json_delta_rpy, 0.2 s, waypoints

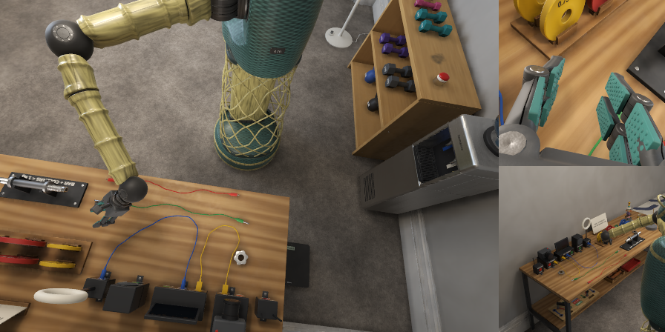R 777 -694 119, 22 -70 -67, -96 -30 -1, 49. Base. Camera 963 -250 1055, -36 13 -92, 8 99 11

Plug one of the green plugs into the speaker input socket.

{"arm": {"position": {"x": -22.9, "y": -3.2, "z": -5.9}, "rotation": {"roll": -4.1, "pitch": -1.1, "yaw": -8.5}}, "base": {"forward": 0.1, "left": 0.0, "turn_left": 0.0}}
